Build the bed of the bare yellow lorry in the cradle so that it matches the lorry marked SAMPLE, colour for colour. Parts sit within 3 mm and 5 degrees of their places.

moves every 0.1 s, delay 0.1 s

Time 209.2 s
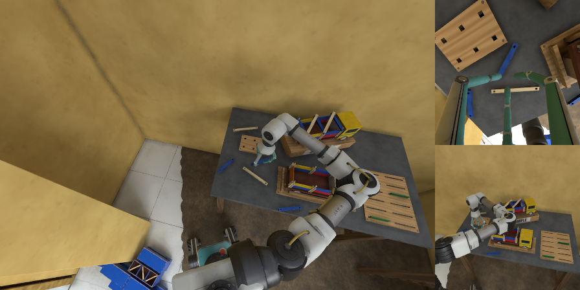C561 R560738359500600499530499405034t500477699i521512699m480511700e626666299

R507517506
R502509501
hold
hold
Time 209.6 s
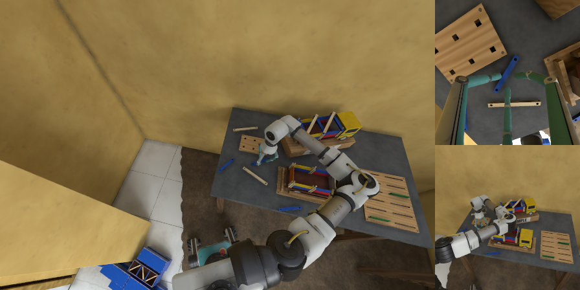C561 R564745362500600500532500405034t500477699i521512699m480511700e626668299

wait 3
R499498499
R498498499
hold
hold
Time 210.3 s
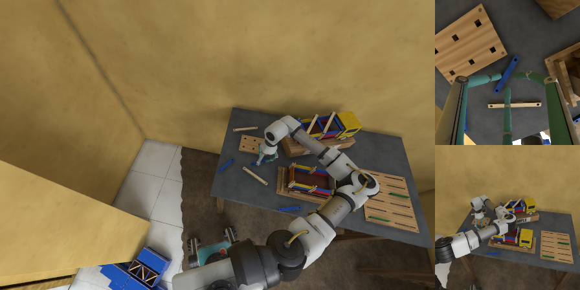C561 R564745362500600500532500405034t500477699i521512699m480511700e626668299

hold
R499502499
R499506499
R499513499
R499516499t500502500i498499500m503499500
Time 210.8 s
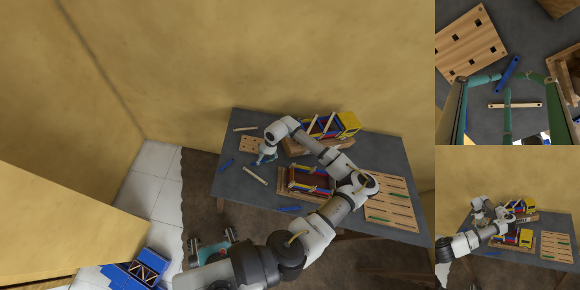C561 R564746363500600500532500405034t500477699i521512699m480511700e626668299

R499515499t500508500i493496500m507496500e499501501
R499511499t500502500i499499500m501499500
R499505499t500504499i494497499m506496498
Rt500502500i499500500m502499500
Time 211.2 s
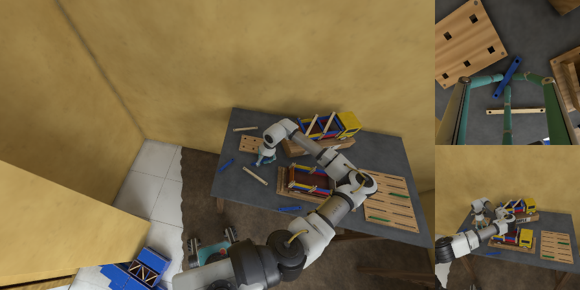C561 R564751363500600500532500405023t500482699i516509699m484509700e626669299

Rt500504501i497498501m503498501
Rt500498501i498498501m498501501
Ri496498500
Rt500504499i496498499m504497499
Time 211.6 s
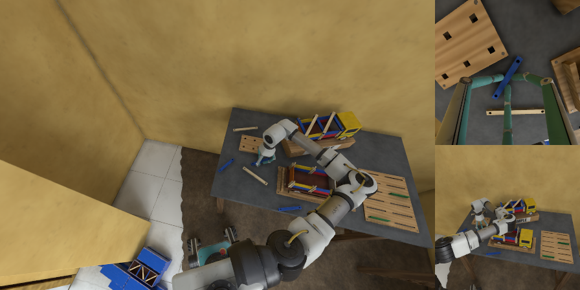C561 R564752363500600500532500405021t500483700i515508700m486508700e626668300

Rt500510498i492495497m510494497
Rt500514496i488493495m515491495
Ri489492495m511492495
R500500498t500513496i493492497m505492497
